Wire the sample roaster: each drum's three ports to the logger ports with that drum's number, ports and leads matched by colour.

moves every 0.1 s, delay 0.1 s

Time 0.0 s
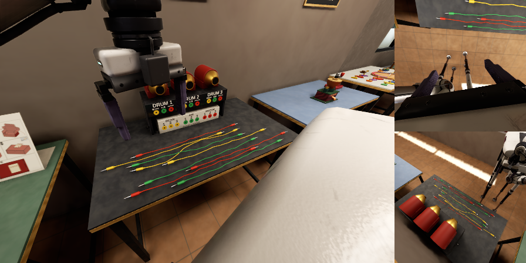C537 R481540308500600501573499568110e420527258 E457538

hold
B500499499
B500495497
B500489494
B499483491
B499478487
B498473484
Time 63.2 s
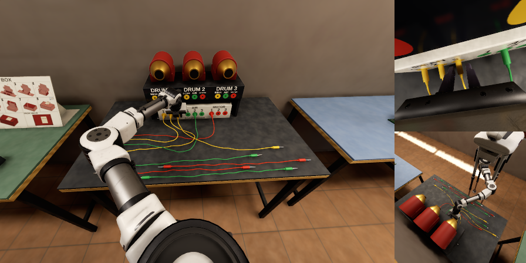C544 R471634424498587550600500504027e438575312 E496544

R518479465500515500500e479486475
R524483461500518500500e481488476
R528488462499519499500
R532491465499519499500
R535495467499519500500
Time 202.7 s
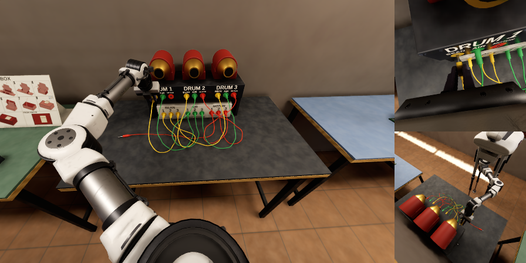C544 R440603420497587549600500506013e430565302 E496544

R499499518
R499500518
hold
R500499503
R500499498e493497491
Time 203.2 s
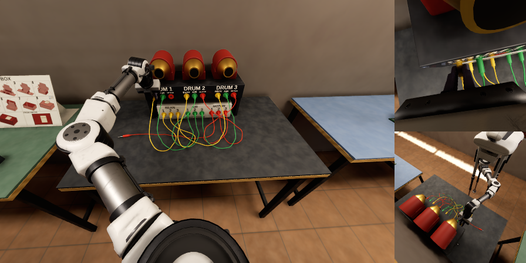C544 R440603424497588548600500506013e434566307 E496544

R500499497
hold
R501499498501500500500
hold
hold
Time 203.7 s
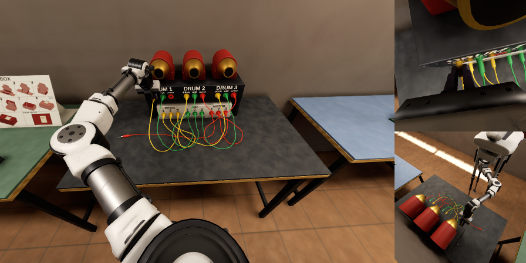C544 R440603424496586550600501507013e433565305 E496544

R500499497500500500514
hold
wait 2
R500499499
hold
R500499499
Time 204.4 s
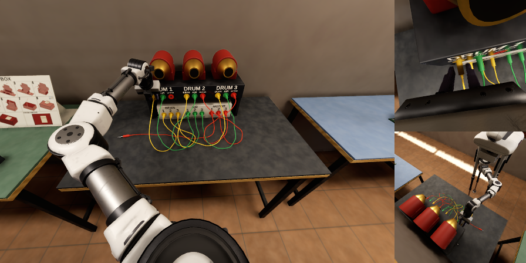C544 R440603423496586550600501507027e432565305 E496544

R500492493500497500500
R499485485500494500500
R497484478500489500500
R496489474500485500500e490483481
R495494473499482500500e492483481
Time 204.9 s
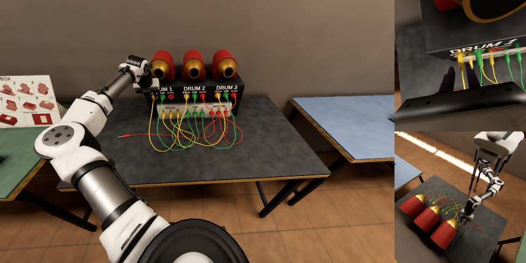C544 R439598418492586550599501515027e430562300 E496544

R494496474499481500500e494484484
R493497476500481500500e495486486
R492498477500481500500
R489498479499481500500
R486499483499481500500
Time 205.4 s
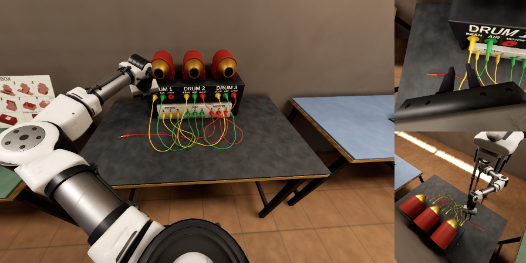C544 R436596405476586545589500546027e426554291 E496544

R482503487500481500500
R481509490500481500500e502497501
R482514492500481500500e503499504
R484516493499481500500e503502506
R485518494500481500500e503504508
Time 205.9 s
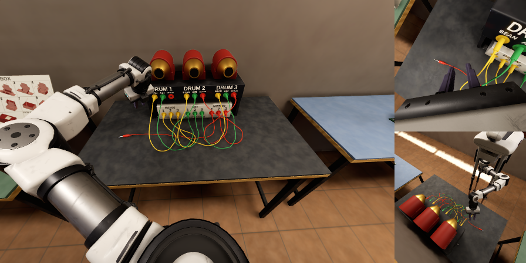C544 R428598398463586534568500574027e426551290 E496544

R486519493500481500500
R487521493500481501500
R487521493499481501500
R487521494500481500500
R487521493500481500500
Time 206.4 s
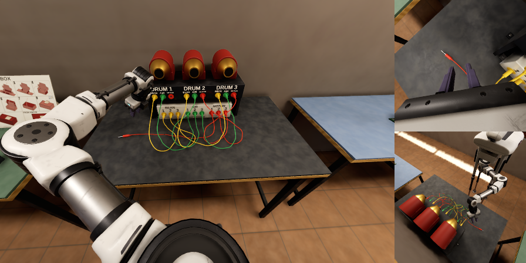C544 R420609394453586519539500592027e428555295 E496544

R487521493500481500500e504509510
R487521493500481500500
R488520494500481500500
R489521494500482500500
R489520494500482501500
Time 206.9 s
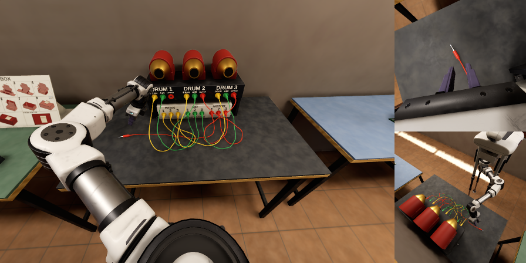C544 R414620391450587503505500600027e430561300 E496544

R490519494500483501500
R491516496500486500500
R494512497500490500500
R496507498500494500500e503502504
R499503500500497500500
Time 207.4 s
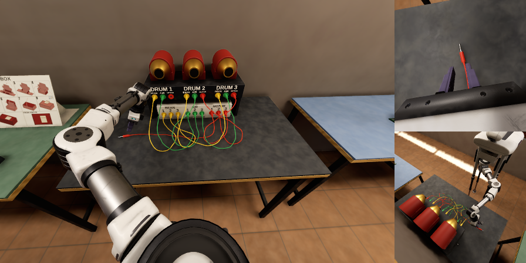C544 R409629388451587489478500598027e432568305 E496544

hold
R500500500
hold
hold
R496506501
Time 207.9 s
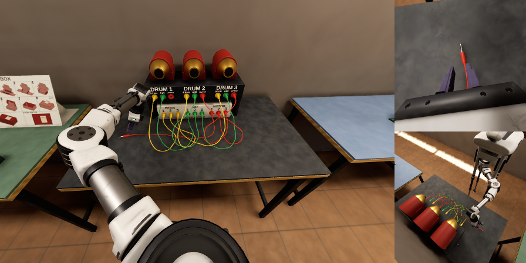C544 R408630388451587488475500597027e433568306 E496544

R491512502
R488517502
R487518502
R488518501
R489516500
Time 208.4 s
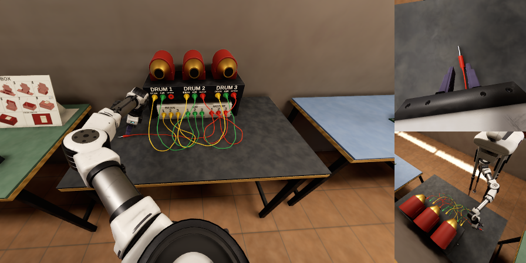C544 R404636389451587488475500597027e433572306 E496544

R492513499
R494510499
R496507499
R497504499
hold
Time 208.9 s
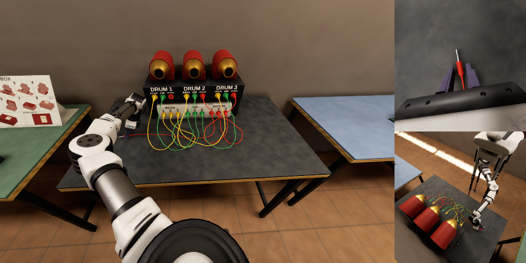C544 R400642388451587488475500597027e433576307 E496544

hold
hold
R500500500500500500473
hold
hold
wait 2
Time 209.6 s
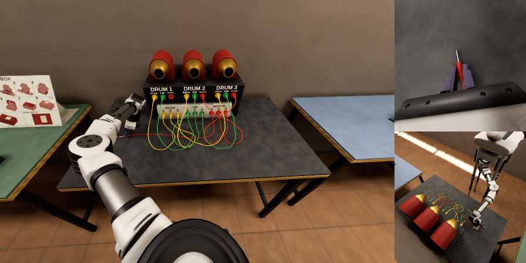C544 R400643388451586488475500597013e432576306 E496544

hold
R503494501500501500500
R507483502500504500500e499486498
R509472503500509500500e496479493
R509466504500513500500e494477489
R509465504500517499500e492477486
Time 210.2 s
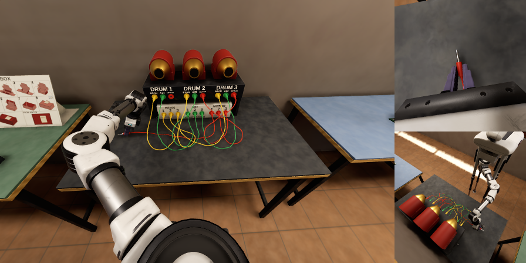C544 R402636389450586491482500598013e432571305 E496544

R508466504500519499500e492477484
R510467504500519500500
R513469503500519500500
R517472503500519500500
R520474503500520499500
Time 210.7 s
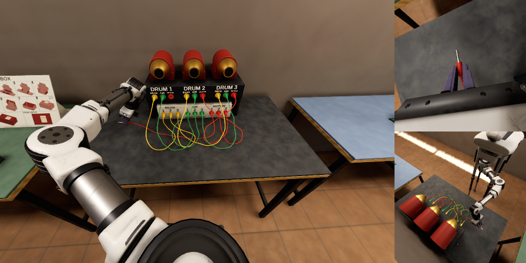C544 R407619391450586507514500599013e428560297 E496544

R523476503500520499500e496485487
R525477502500519500500e498483488
R528478502500519500500
R530480502500519500500
R531484501500519499500
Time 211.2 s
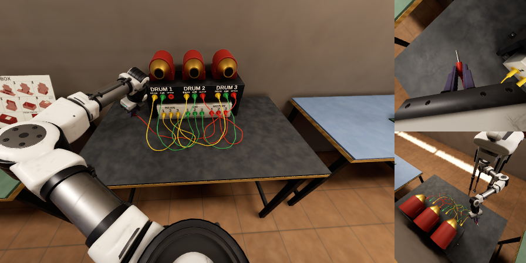C544 R420606393456586524548500588013e426553290 E496544

R532486501500520499500
R532489502500520500500e499494494
R534491502500519500500e500495496
R535494501500519500500e499498497
R536498501500520499500e498502498
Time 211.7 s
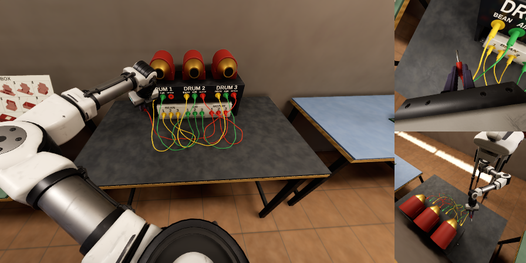C544 R436599394466586538575500566013e425550286 E496544

R536500502500520499500e499503501
R535501504500519499500
R533502507500519500500
R531504510500520500500
R526506516500519499500
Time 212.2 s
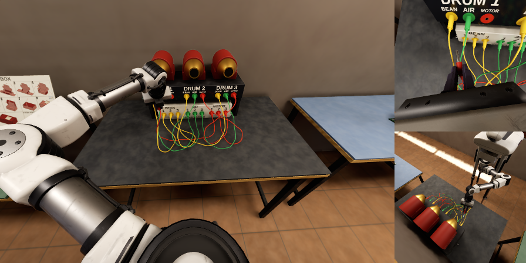C544 R455599395482586547593500536013e424552287 E496544

R519507523500518499500e506512517
R512508527500515500500e508510518
R507506527500510500500
R503503523500505500500
R500501517
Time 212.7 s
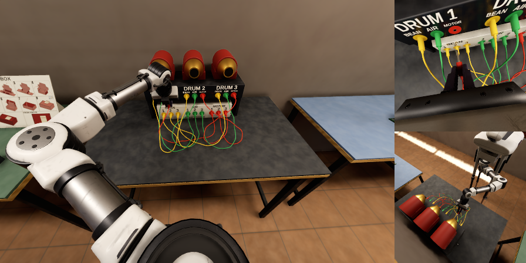C544 R464602407496587549600500508013e428558296 E496544

R499500511
R499500508501500500500
R499500505
R500500503
R501499502
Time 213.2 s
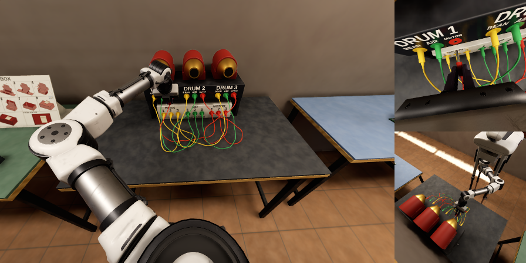C544 R463602413497587550600500507013e430560300 E496544

hold
R500500500
hold
hold
R500501505
R500501509
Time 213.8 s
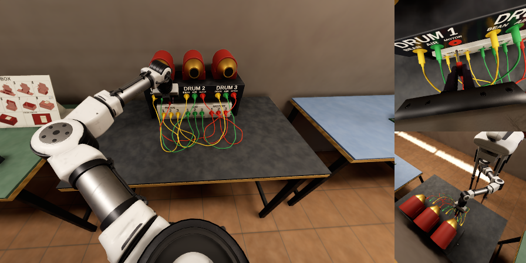C544 R464602413497586550600500507013e430560301 E496544

R499501511
R499500511
R500500511e507498507
R500500512
R499499514
